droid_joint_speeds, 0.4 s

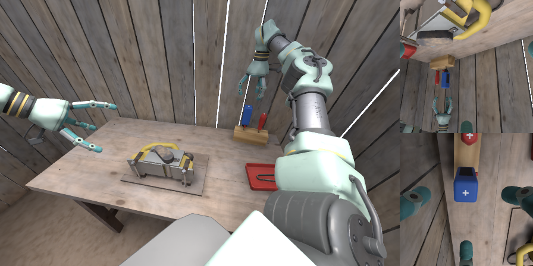R joints 128 59 -119 37 -135 138 3, 442 -660 298, -1 1 -100, -15 99 1, 89, tips 0 -53 146, 45 26 147, -46 26 146. L joints 94 23 -72 72 -89 88 55, 584 -14 294, 0 -71 -71, 86 36 -36, 142, tips 0 82 147, 71 -41 146, -71 -41 146. Torso joints 331. Base. Head -38 38. Camera 94 -55 558, 62 -48 -62, -61 -79 0

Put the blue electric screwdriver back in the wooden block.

done
